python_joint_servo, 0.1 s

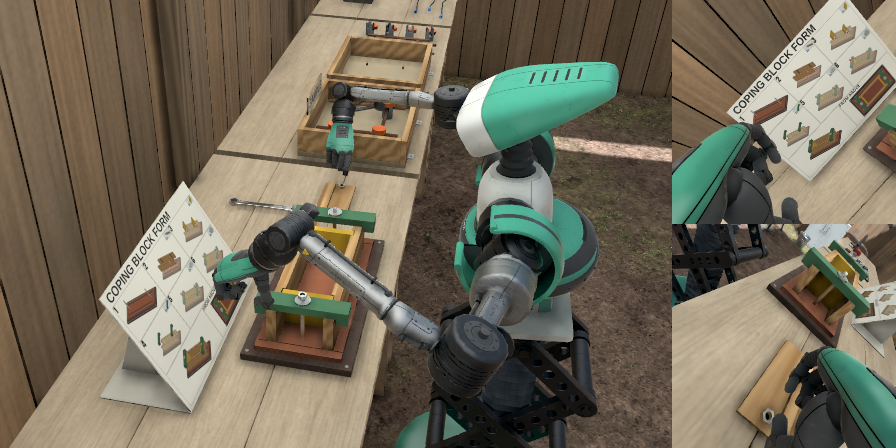R joints 86 65 -86 50 124 -97 -113, 471 -484 62, 0 -1 -100, -14 99 -1, 14, tips 17 26 107, 17 67 108, 6 43 74, -10 40 66, -22 39 59. L joints 127 82 -99 104 94 -73 9, 498 370 275, 0 0 -100, -97 25 0, 25, tips 16 -19 106, 17 -75 108, 6 -43 74, -9 -40 66, -21 -39 59. Torso joints 249. Base. Camera 156 1352 1148, 15 -81 -56, -98 -20 3
right.servo_j([1.503, 1.130, -1.509, 0.875, 2.166, -1.696, -1.974])
right.gripper.move(0.014)
right.move_thumb(0.017, 0.026, 0.107)
right.move_index(0.017, 0.067, 0.108)
right.move_middle(0.006, 0.043, 0.074)
right.move_ring(-0.010, 0.040, 0.066)
right.move_little(-0.022, 0.039, 0.059)
left.servo_j([2.212, 1.432, -1.722, 1.818, 1.640, -1.271, 0.152])
left.gripper.move(0.025)
left.move_thumb(0.016, -0.019, 0.106)
left.move_index(0.017, -0.075, 0.108)
left.move_middle(0.006, -0.043, 0.074)
left.move_ring(-0.009, -0.040, 0.066)
left.move_little(-0.021, -0.039, 0.059)
torso.move(0.249)
base.move(0.000, 0.000, 0.000)

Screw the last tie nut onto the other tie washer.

right.servo_j([1.462, 1.050, -1.506, 0.760, 2.161, -1.692, -2.041])
left.servo_j([2.212, 1.431, -1.722, 1.816, 1.640, -1.271, 0.152])
left.move_ring(-0.010, -0.040, 0.065)
